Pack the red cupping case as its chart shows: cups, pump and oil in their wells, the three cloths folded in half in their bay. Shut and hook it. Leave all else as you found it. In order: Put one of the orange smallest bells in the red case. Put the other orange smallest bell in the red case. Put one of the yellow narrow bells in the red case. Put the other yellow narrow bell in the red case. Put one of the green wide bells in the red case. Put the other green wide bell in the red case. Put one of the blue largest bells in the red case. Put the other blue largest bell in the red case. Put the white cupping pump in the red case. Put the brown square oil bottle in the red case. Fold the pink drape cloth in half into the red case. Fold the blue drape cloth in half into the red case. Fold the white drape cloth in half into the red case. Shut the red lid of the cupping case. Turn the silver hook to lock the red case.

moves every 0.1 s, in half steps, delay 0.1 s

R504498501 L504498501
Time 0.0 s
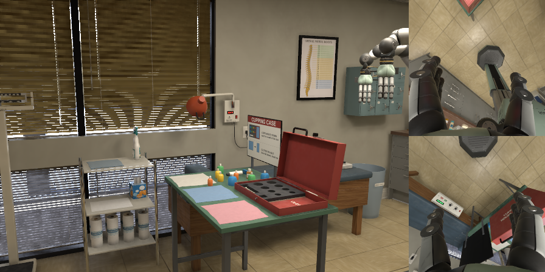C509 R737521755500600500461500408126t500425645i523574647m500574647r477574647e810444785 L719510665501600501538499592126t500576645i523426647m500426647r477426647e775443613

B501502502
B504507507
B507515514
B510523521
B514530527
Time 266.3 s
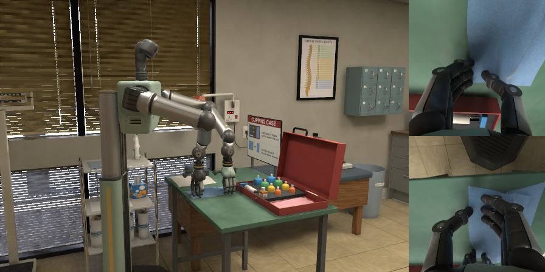C509 R493649704500600500462500592013t500484645i523517647m500514647r477515646e500539640 L534648719500600501463499593018t500521646i523485647m500485647r477485647e507536772

R511504467t500501500i500495499m500501500 L511506467t500494499i500501500m500500499r500501500
R511504467i500493499m500501500 L511506465t500491498i500502499r500501499
R512504469i500491498 L509506467t500489498
R512504469 L508506470498500498500t500488497
R509504474i500489497 L505506474t500487497
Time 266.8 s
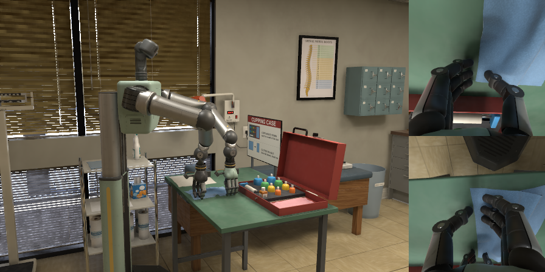C509 R496649697500600500462500592013t500484645i523519648m500515647r477515646e499538634 L537648713499600501463499593020t500522646i523485647m500485646r477486646e507537764

R506504480 L504506479t500487496
R503502487i500491498
R502502491i500497499 L500504492t500489497
Ri500503501m500496500
Ri500505501m500495499 Lt500496499
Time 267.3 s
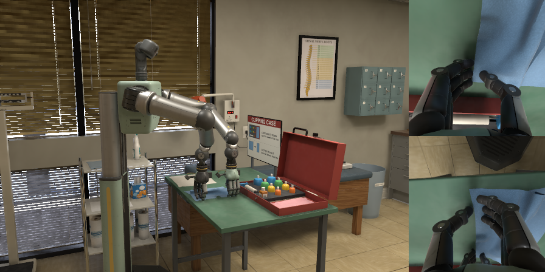C509 R497649694500600500462500592017t500484645i523509645m500518647r477515646e499538632 L538649709500600501463499593007t500511643i523487646m500486646r477486646e506537762

Ri500505501 Lt500499500i500498501m500499501r500499501
Rm500494499 Lt500504501
Rm500493499 Lt500507502i500497502
R501504494 L500502498m500498501
R502504491m500492498 L499502494t500506501i500496501r500498501
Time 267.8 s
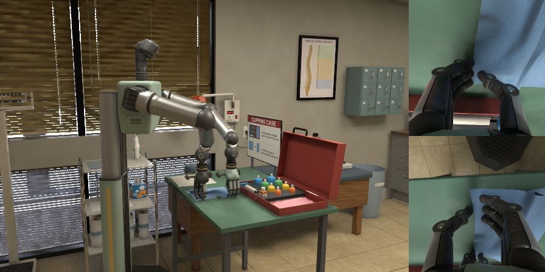C509 R497649694500600500461500592016t500484645i523514646m500517647r477515646e499538632 L538649709500600500463500593007t500512644i523487646m500487646r477486646e506537762

R505504485 L502504489t500506502i500496502
R508504480m500492498 L503504487i500495502
R508504480m500494498 L504504483t500504502m500498502r500498501
R509504476m500501500 L506504478m500499500r500499500
R512504471i500494499m500504501 L509506474t500499500m500501499r500500499
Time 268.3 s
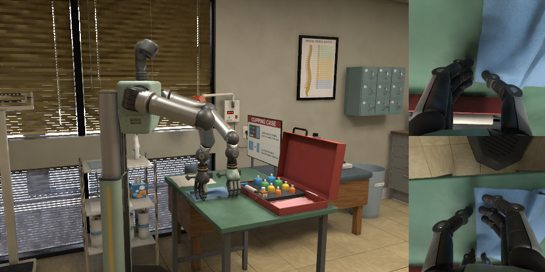C509 R498649692500600500462500592008t500484645i523520647m500510645r477515646e498537629 L539648707500600501463499593019t500521646i523484648m500484648r477485647e506538758

R512504469i500492499 L510506471t500495499i500500499m500501499
R512504469i500491499m500503501 L510508469t500491498i500502499r500501500
R510504469i500490498 L510508469t500489498
R510504469i500489497 L510508469t500486497
R510504469i500489497 L508508470t500485496
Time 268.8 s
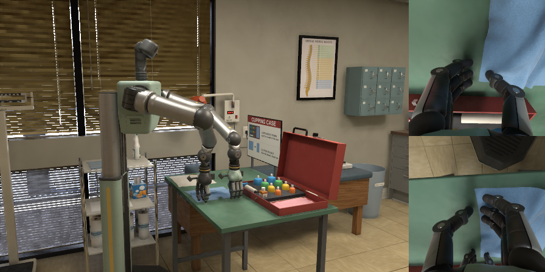C509 R501649685500600500462500592013t500484645i523517647m500514647r477515646e497536623 L542648701499600502462498593022t500526647i523485647m500485647r477485647e503539748

R511504473 L507508468t500483496
R510502471i500499500 L507508468t500484496
R510504471i500504501m500495499 L508506470t500486496
R511504473i500505502m500493499 L508506472t500488496
R511504473m500491498 L506506478
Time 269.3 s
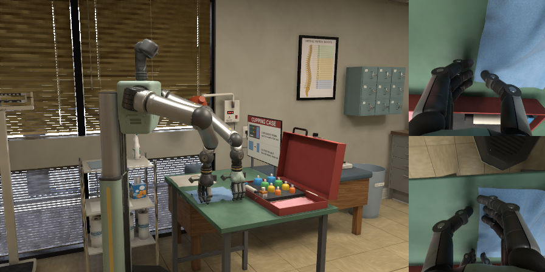C509 R503649679500600501461500592020t500484645i523511646m500521648r477515646e495534618 L545649694500600501463499593008t500512644i523487646m500486646r477486646e499541738

R508504478i500503501m500490498 L504504483
R506504480m500489498 L503502485t500499499i500496501r500496501
R503504487m500490498 L500502490t500502501i500495502m500496502
Rm500492498 L497502495500500500500t500504501i500494502r500495502
Ri500497499m500498499 Lt500505502m500495502r500495502
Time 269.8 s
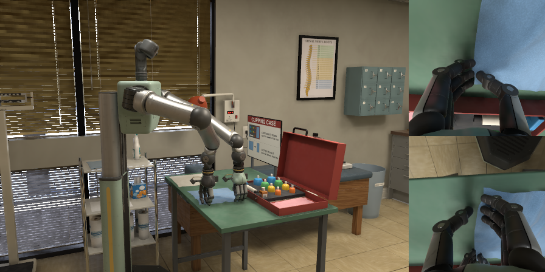C509 R505649675500600500462500592009t500484645i523517647m500511646r477515646e494534616 L546649690500600500463500593003t500508642i523488645m500488646r477488646e496542732

Rm500504501 L496502501t500506502i500494502
R498498500500500500500i500496499m500505501 L497498503t500506502i500494502m500495502
Ri500495499 Lt500505502m500495502r500495502
Lt500504501m500496501r500496501
R498500502i500499500m500501500 L497500503
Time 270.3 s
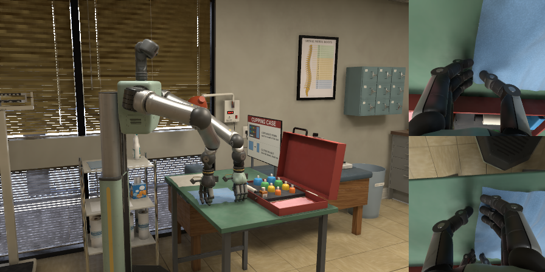C509 R505649675500600500462500592012t500484645i523514646m500513646r477515646e494534616 L547649690500600500463500593011t500514644i523485647m500486647r477485647e497542733

Ri500501500
R498498502 Lt500502501
R498492502 L495494505t500502501r500498500
R498484502 L495486505i500498501r500499500
R498486502 L497484505t500501500i500501500m500501500r500502500
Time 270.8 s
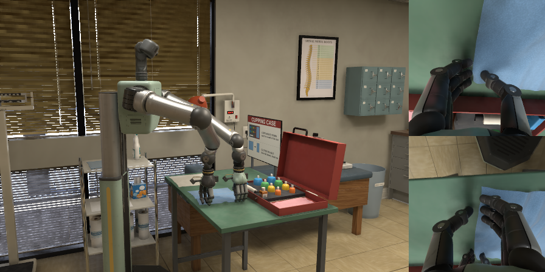C509 R505649675500600500462500592012t500484645i523514646m500514646r477515646e494533616 L546648690500600500463500593016t500516645i523483647m500483647r477483647e497542733

R497492503 Lt500500499i500503499m500503499r500503499
hold
hold
Lt500499500
hold
L495498505
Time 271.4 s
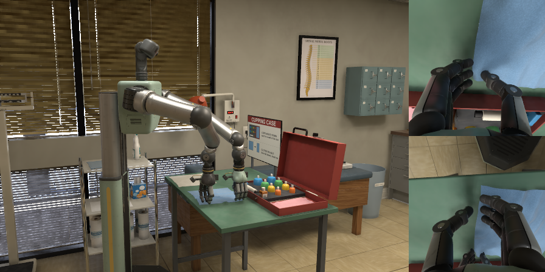C509 R505647675500600500462500592013t500484645i523514646m500514646r477515646e494532615 L547647690500600500463500593013t500516645i523485647m500485647r477485646e498540735

R499500504 L493496508
hold
hold
hold
R493490508t500499499i500501500m500502500r500501500 L493492508t500502500i500499500m500499500r500499500e509502514
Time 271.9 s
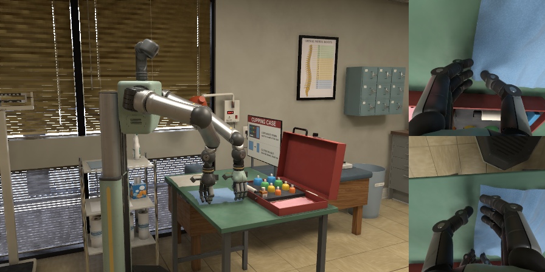C509 R505647675500600500462500592013t500484645i523514646m500514646r477515646e495533616 L546646690500600500462500593013t500516645i523485647m500485647r477485646e499540736

R491482514t500495499i500505500m500505500r500504500 L491486516t500505500i500496500m500495500r500495500
R490482529500502500500t500492500i500508500m500508500r500507500 L490480529t500509500i500492500m500492500r500492500
R485484542500504500500t500489500i500511500m500510500r500510500 L486480538500502500500t500511500i500490500m500489500r500489500
R480490551500506500500t500488500i500511500m500512500r500511500 L482488547500506500500t500512500i500488500m500489500r500489500
R479494554500506500500t500488500i500512500m500512500r500512500 L478494552500508500500t500512500i500488500m500488500r500488500
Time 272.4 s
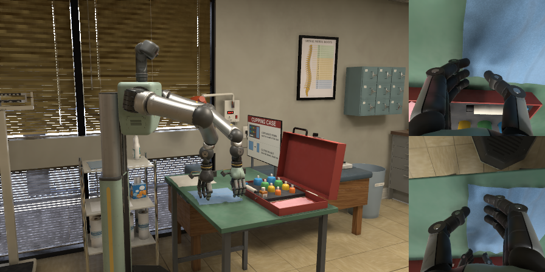C509 R502644682500600501464499593029t500476645i523523646m500523646r477523646e496533619 L544643697500600501464499593030t500525645i523477647m500477647r477476646e504537747

R479496556502508500500t500487500i500512500m500512500r500512500 L477498554500508500500t500512500i500488500m500488500r500488500
R479496556502508500500t500488500i500511500m500511500r500511500 L479498554500506500500t500511500i500490500m500489500r500490500
R477498556500506500500 L480498551500506500500m500493500r500493500
R480500551500506500500t500495500 L481498545498506502500
R484504540502506500500e507506533 L485504536500504502500
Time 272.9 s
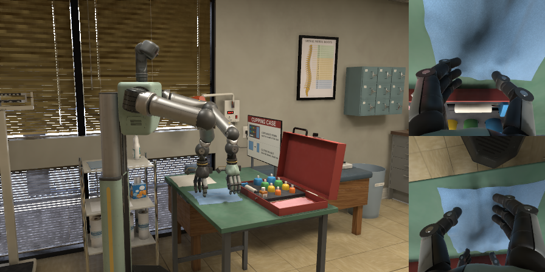C509 R497643698500600501470499595060t500461645i523538646m500538646r477538646e499536631 L539643711500600500470500595059t500539645i523462647m500462647r477462646e508535766

R488508529e504506528 L489508525500502500500e501498516
R490512519 L492514518500502500500
R493516514 L493514514
R495516507 L493516508
R498512502500500500500 L497512503
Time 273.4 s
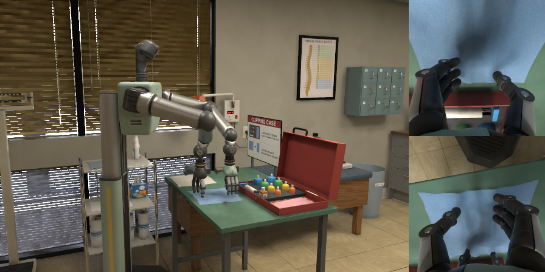C509 R494647704500600502472498596062t500460645i523539646m500539646r477538646e500540638 L536646717500600500472500596061t500540645i523462647m500461647r477461646e507536772

R498510500 L498510500
R498510500 L498508500
R498508500 L498508500
R498506498 L498506500
R498504498 L498504500i500499500
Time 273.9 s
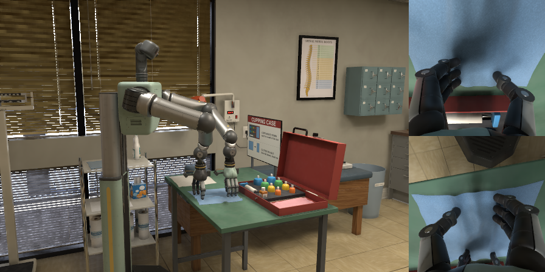C509 R494650704500600502472498596062t500459645i523539646m500539646r477538646e500542639 L537649717500600500472500596061t500540645i523462647m500462647r477461646e507538772

hold
L498504500
Lm500499500
Rt500502500i500498500m500498500r500498500 Lt500498500i500501500m500501500r500501500
R498502502t500505500i500495500m500495500r500495500 L497504505t500495500i500505500m500505500r500505500
R497502505t500509500i500491500m500491500r500491500 L495504507t500491500i500508500m500508500r500508500
R495502507t500512500i500488500m500489500r500489500 L494504511t500489500i500512500m500512500r500511500
R496502509t500512500i500488500m500488500r500488500 L495504513t500488500i500512500m500512500r500512500
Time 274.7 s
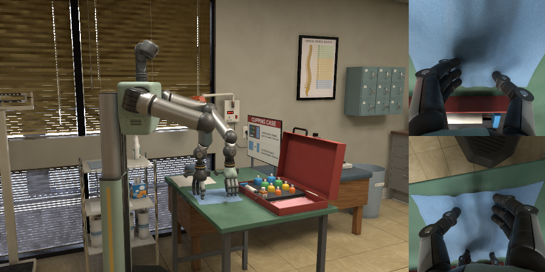C509 R494650705500600502472498596055t500461645i523536647m500533646r477533646e500542640 L536649717500600499472501596054t500536645i523465646m500465647r477465646e507538773

R496502509t500512500i500488500m500488500r500489500 L495504513t500488500i500512500m500512500r500512500
R496502509t500512500i500489500m500495500r500496500 L494504511t500498499i500501500m500501500r500501500
R496502509t500511500i500494500m500496500r500496500 L494504510t500493498i500503499m500503499r500502499
R495502507t500506499i500494499m500498500 L494504511t500489497i500505499m500506499r500505499
R495504507t500506499 L494504511t500488497i500507499m500508499
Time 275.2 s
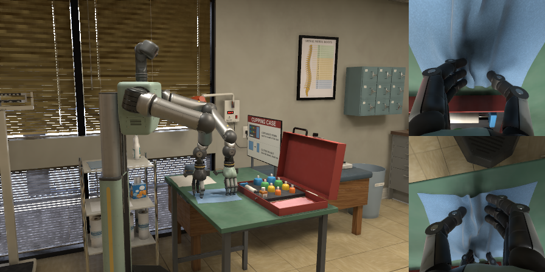C509 R494649707500600502472498596032t500473646i523525647m500522647r477522646e500542642 L536649719500600500472501596036t500527644i523473646m500472646r477474646e507538775

R494504511t500506498m500498500 L495504513
R495502513t500510497i500496499m500497499r500497499 L493504514t500494499i500504500m500508499r500504500
R494502511t500513497i500495499m500495499r500496499 L493504514t500495499i500504499r500504499
Rt500511497m500496499r500496499 Lm500508499
Ri500497500m500497500r500497500 Lt500497500i500504500m500508499r500505499
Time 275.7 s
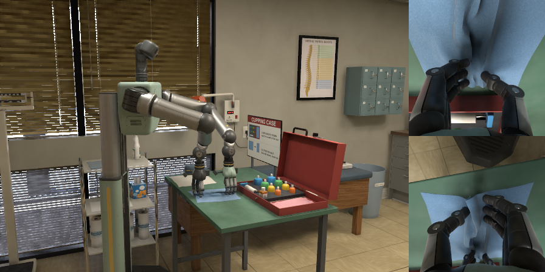C509 R493650709500600502472498596017t500482643i523517645m500516645r477517645e500543643 L535649720500600499472501596021t500515642i523481645m500476646r477479646e507538777

Rt500503500
R498500500t500499501 Lr500503500
Rt500498502i500500501 Lt500500501i500501500
Rt500497502r500500501 Lt500502501m500503500
Rm500500501 Lt500503501i500500501r500501500
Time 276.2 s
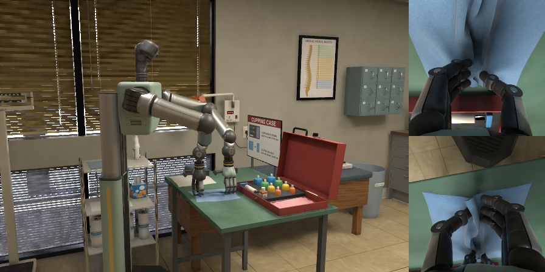C509 R493650709500600502472498596012t500485643i523515645m500515645r477515645e500543643 L535649721500600499472501596015t500514643i523483646m500481646r477482645e507538777

Rt500497501 Lr500501501
Lt500503502i500499501r500500501
Lm500501500
Lt500502501
hold
R498500498t500502500i500499500m500498500r500498500
R498498498t500505498i500497499m500496499r500496499
R498496500t500508498i500495499m500495499r500495499
R500496500t500507498
R500494500i500496499m500497499r500497499 L497504503
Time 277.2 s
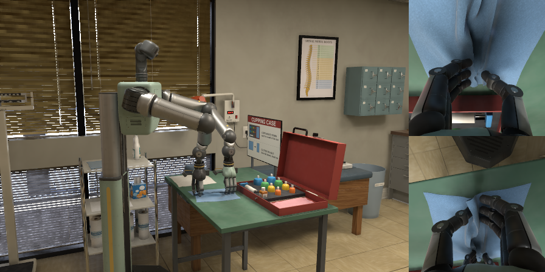C509 R493649709500600502472498596005t500489642i523512645m500511646r477511645e500543643 L535649721500600500472500596018t500517644i523483646m500481646r477482646e507537777

R500494498t500504499i500497500m500497499r500497499 L496504501
R501496494i500497500m500497499r500497499 L498504498
R500498492t500503499 L499504494
R502500489t500503499m500496499r500498500 L500504492
R502500489t500503499 L501504487
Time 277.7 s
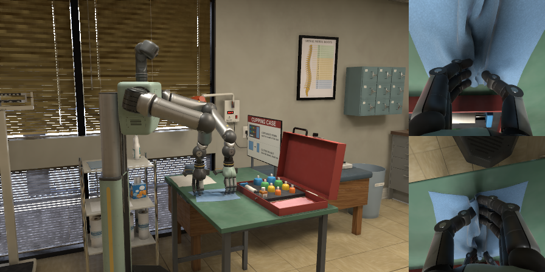C509 R493649708500600502472498596000t500492642i523508645m500510645r477508644e500542641 L536649720500600500472500596019t500519644i523484646m500483646r477484646e507538775

R504498489i500499500 L501504485
R503498487t500504499r500499500 L501504484t500499500
R501500487i500498500m500496499 L502504483
R502500489r500499500 L502504481
R501500487t500504499m500495499r500498500 L502504481
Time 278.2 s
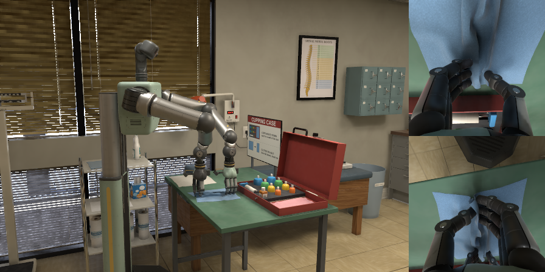C509 R494649705500600502472498596000t500492642i523507645m500510646r477507645e500542638 L536649718500600501472499596023t500524646i523484646m500483646r477484646e507538771

R501498487 L501504484
R502498489t500505498i500499499m500494498 L501504484
R502500491i500498499 L501504484
R501500494r500499500
Ri500499500
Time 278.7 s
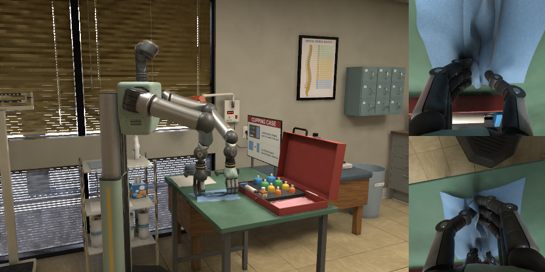C509 R495649702500600502472498596000t500492643i523506644m500510646r477505645e499541636 L537649715500600501472499596024t500524646i523484646m500483646r477483646e507538769

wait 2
Rm500493498r500499499
hold
R499500496
hold
Rr500499500
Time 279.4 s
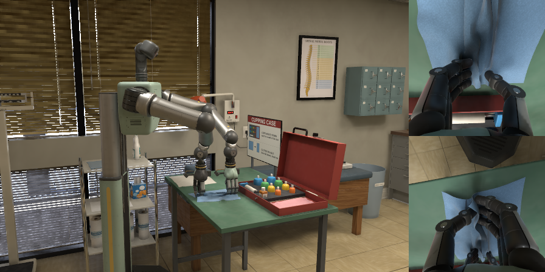C509 R495649702500600502472498596000t500492643i523505645m500510647r477505644e499541636 L537649715500600501472499596024t500524646i523484646m500483646r477483646e507538769

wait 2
Ri500499500 L498504492t500493498i500499500
Rt500506498 Lt500490498i500501500m500502500r500501500
L498504492t500486496i500503499m500504499r500503499
L498504492t500485496i500504499m500505499r500504499
Ri500499500r500499500 L498504492
Li500502500m500503500r500502500
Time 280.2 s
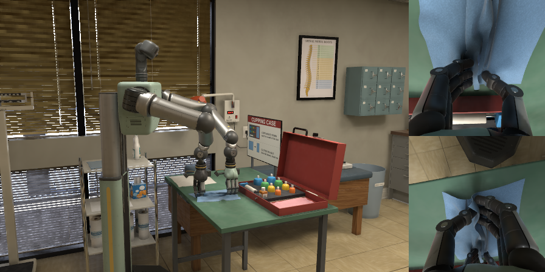C509 R495649701500600502472498596000t500492643i523505645m500510647r477504645e499541636 L538649714500600501472499596009t500513643i523488645m500487645r477487645e507539768

Lt500494498i500501500m500503500r500502500
Rm500492497 L496500499i500501500
Rt500506497i500499499 L496500499i500502500m500503500r500502500
Lr500502500
Lt500498500m500503500
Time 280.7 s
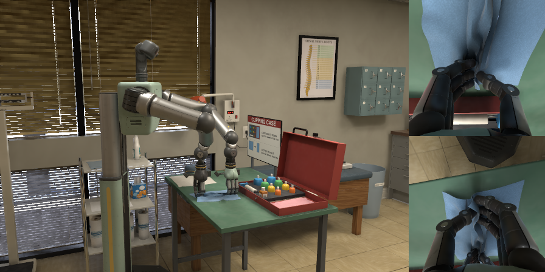C509 R495649701500600502472498596000t500493643i523504644m500510647r477504645e499541636 L538649713500600500472500596001t500508641i523490645m500489645r477490645e507539768

Ri500499500 Lt500497500i500501500r500502500
Li500501500
L496500501t500497499i500502500m500503499r500502500
Rr500499500 Lt500496499m500504499
Li500502500
Lm500505499r500501500
Li500502500r500501500
hold
Lt500496499m500506499r500501500
Lr500501500
R498498500 L496500501t500495498i500502499
R498490500 L496494501m500506498r500502500
R498482498 L496484501
